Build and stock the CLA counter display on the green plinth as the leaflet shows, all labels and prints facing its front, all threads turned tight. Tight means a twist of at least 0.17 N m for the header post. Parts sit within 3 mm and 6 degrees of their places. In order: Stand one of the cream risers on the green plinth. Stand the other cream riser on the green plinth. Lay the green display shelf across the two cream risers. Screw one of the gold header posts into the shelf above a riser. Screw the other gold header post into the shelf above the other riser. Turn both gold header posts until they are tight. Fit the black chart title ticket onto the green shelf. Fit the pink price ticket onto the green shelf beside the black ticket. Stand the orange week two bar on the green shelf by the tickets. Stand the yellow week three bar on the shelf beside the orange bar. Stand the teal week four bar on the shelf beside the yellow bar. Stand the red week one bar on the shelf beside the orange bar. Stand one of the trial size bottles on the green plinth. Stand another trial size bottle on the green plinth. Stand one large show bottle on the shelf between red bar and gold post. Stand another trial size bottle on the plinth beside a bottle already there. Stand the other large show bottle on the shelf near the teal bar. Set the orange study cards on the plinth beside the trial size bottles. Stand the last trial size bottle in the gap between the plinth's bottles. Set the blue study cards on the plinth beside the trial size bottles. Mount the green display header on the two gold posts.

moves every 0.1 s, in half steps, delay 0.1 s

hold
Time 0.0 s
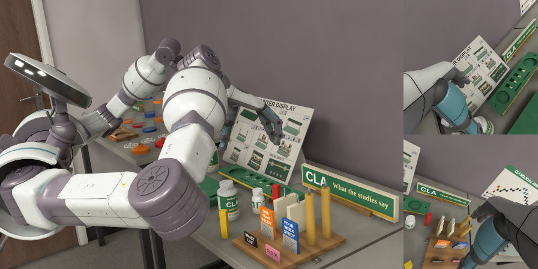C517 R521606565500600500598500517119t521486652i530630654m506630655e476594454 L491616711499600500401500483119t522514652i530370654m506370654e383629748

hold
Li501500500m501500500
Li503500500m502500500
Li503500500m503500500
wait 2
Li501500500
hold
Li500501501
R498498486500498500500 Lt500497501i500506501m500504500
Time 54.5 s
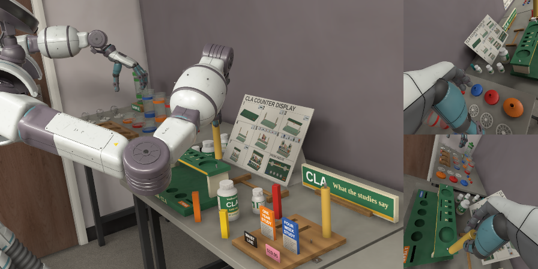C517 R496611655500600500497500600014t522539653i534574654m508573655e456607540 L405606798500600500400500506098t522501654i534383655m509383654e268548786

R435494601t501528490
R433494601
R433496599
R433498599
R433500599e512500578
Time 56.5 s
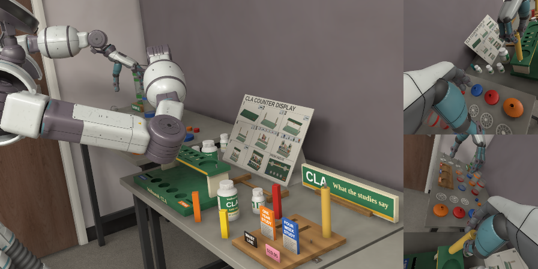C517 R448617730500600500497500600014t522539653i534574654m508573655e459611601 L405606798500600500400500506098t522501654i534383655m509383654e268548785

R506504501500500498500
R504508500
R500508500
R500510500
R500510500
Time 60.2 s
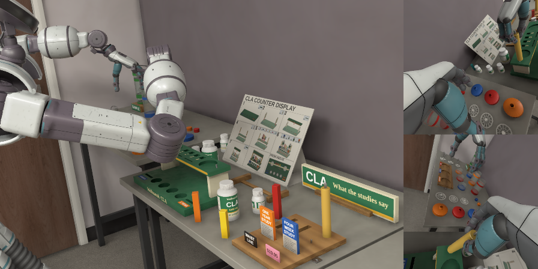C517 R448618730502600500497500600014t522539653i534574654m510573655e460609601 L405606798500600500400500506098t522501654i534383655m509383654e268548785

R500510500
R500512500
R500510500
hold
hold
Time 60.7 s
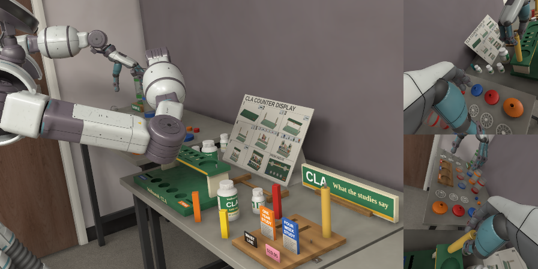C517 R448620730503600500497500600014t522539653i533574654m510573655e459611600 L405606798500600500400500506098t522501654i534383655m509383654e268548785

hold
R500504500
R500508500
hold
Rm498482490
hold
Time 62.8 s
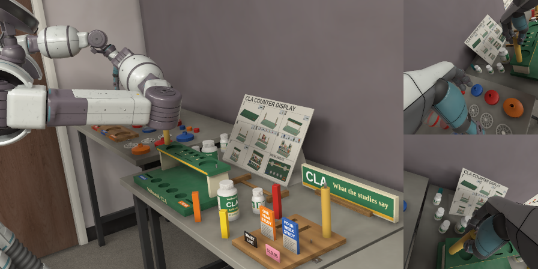C517 R448621730502600500600498496014t522539653i533574654m509573654e459580626 L405606798500600500400500506098t522501654i534383655m509383654e268548785

R500500500500576502500e476358560
R500500500500590502500e461368570
R500500502500600502500e451394572
R500500502500594502500e452424565
R498498502498558500500
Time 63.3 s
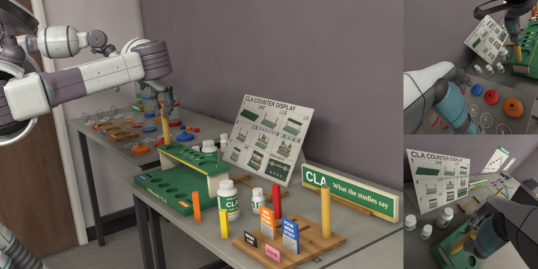C517 R448620730501600500570500429014t522539653i533574654m509573654e450551641 L405606798500600500400500506098t522501654i534383655m509383654e268548785

R500498502498522500500e486486516
R500500500
hold
hold
Rt501519494i499492498m499486493 L500502500i500502500m500502500
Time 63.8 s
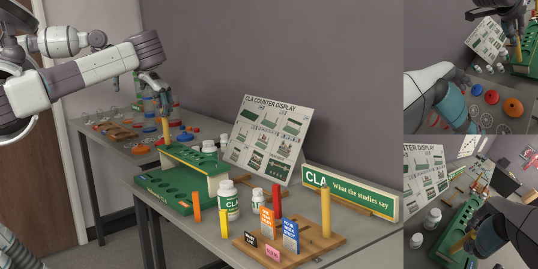C517 R448620730501600500557499418014t522539653i533574654m509573654e449549644 L405606798500600500400500506098t522501654i534383655m509383654e268548785

R500502500t500506498i500498499m500496498 Lt500496500i500505500m500506500
R500502500t500499500i500501500m500501500 Lt500493500i500508500m500509500
R500500500 L500498500t500490500i500510500m500510500
R498498500i499501500m500501500 Lt500490500i500511500m500510500
Rt500499500m500501500 L500498500t500491500i500511500m500511500
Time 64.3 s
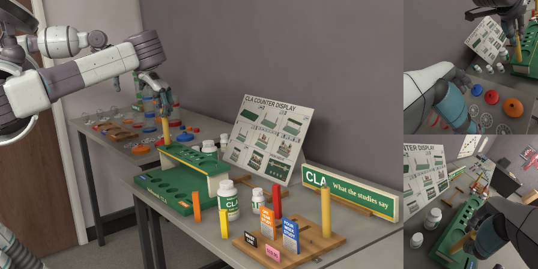C517 R448620730501600500557499418018t522537653i534576654m509574655e449549644 L405606798500600500400500506079t522493654i534394655m509393654e268548785

R500496500t500497500i500503500m500503500 L500496500t500491500i500511500m500511500
R500492500t500493500i500508500m500510500 Lt499491500i500511500m500511500
R500474500t500491500i500512500m500513500e496476498 L500496500t500491500i500510500m500510500
R500452500t500494500i500508500m500509500e493454493 L500496500t500491500i500505500m500505500
R500420500t500498500i500503500e485426494 L500498500t500501500i500501500m500501500
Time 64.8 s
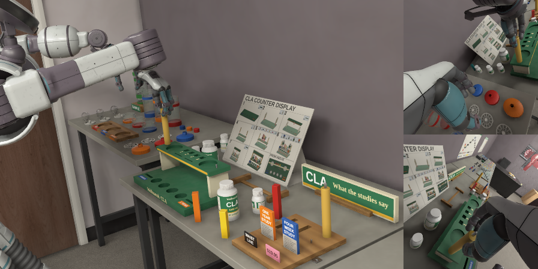C517 R448615730501600500557499418039t522528653i533588654m509587655e448544643 L405605798500600500400500506046t522477654i534411655m509411655e268548785

R503404494e483416488 Lt500494499i499505499m500505499
R520416472500494502500e500426464 Lt500499500i500502500m500502500
R543448445500490502500e525452433 L500500496500498500500t500495500
R564480419500486500500e544474407 L515502478500484500500t500493499i500502500m500502500
R572498410500486500500e545480399 L529504457500470500500t501484497i499507499m500507498
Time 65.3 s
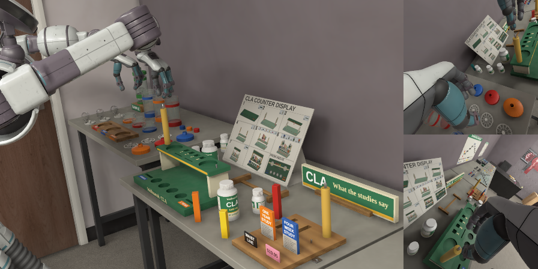C517 R453598723501600500561499421039t522528653i533587654m509588655e450529631 L405605798500600500400500504040t522473654i534414655m509413654e268547785

R567508414500486500500e534474407 L540504438500458502500t500499500i500499500m500499500
R558508423500486500500e527476413 L543500431502450502500
R553512428500486500500e528494417 L543500427502446500500
R558512427500488500500e527498415 L548496423502442498500
R562516423498488500500e525502410 L551500418500440500500
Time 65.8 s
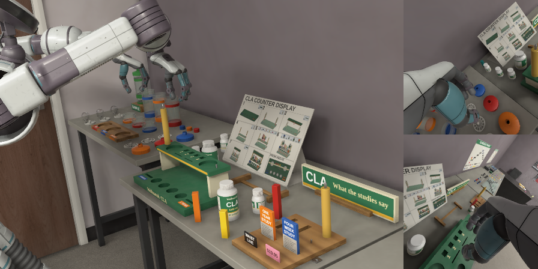C517 R471601700501600500571500430039t522528653i533587654m509588655e458525608 L416605780499600500409499459037t521470653i534413655m509413654e279553791

R559514427500488500500e521502416 L552500422500442500500
R555512432500488500500e516502423 L547498429502446500500
R549516433500488500500e513504425 L543500433502448502500e662610524
R551512434500488500500e510504423 L543500429502446502500e680590510
R553508430500488500500e508502418 L548496423502444502500e690558497
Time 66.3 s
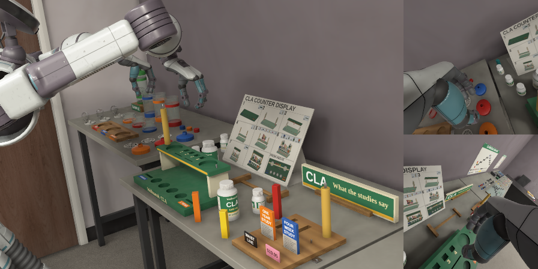C517 R485604682501600500578499438039t522528653i533587654m509588655e462526587 L428605762501600499439500421037t522471653i534413655m509413654e315577799

R546514439500490500500e506506434 L541502431501454504500e656520493
R531510458500494500500 L530500453503470504500e601480494
R519504474500496500500 L518500472501480504500e561454497
R512502481500496498500 L511500479500482502500e545440497
R512504481500496498500 L511500479500482502500e543434495
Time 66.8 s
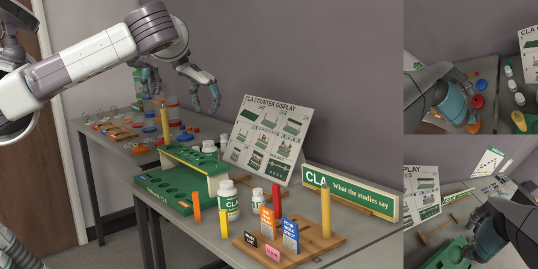C517 R493606672500600500582500443039t522528653i533587654m509588655e463527575 L435605750500600500462500407037t522471653i534413655m509413654e340573797

R517504478500496500500 L513498477500484502500e539434493
R519508476 L515500476500484502500e539440491
R519506476500496500500 L517500476500482500500e542446489
R522506472500496500500 L518500472500478500500e553436482
R531508462500492500500 L525502459500470500500e574424473
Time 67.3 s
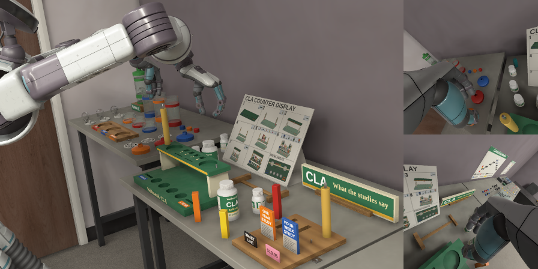C517 R497608666501600500584499446039t522528653i533587654m509588655e463528569 L439606744500600500478500402037t522471653i534413655m509413654e351557795

R538510450500490500500 L532500450500462500500e590412461
R546516437500490500500 L535504444500460502500e594420453
R558516425502488498500 L533504446502462502500e589434453
R565518415502486498500 L528508455502468502500
R570520408500484500500 L515506474500480500500e544472473
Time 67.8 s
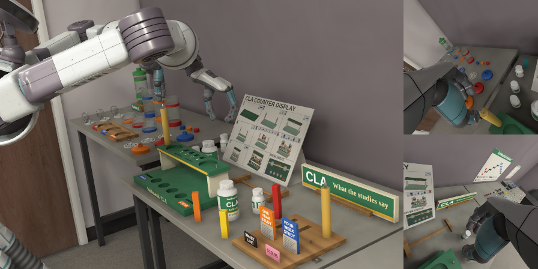C517 R509611651501600500589499454039t522528653i533587654m509588655e461531551 L446607732500600500510500401037t522471653i534413655m509413654e372540784

R570522408500484500500
R570520410502484498500
R566526409502484498500e478528417
R570524408500484498500e475522424
R572520406500484498500e474524430
